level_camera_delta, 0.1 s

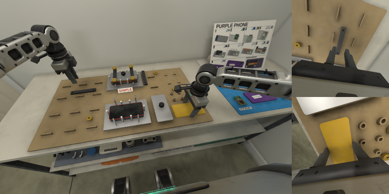R 214 453 309, 0 100 0, -17 0 99, 73. L -361 367 429, 0 100 0, -20 0 98, 27. Base. Head -10 50. Camera 476, 0 77 64, 100 0 0

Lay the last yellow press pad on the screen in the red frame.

R500493500500500500489 L500500500 B500500500
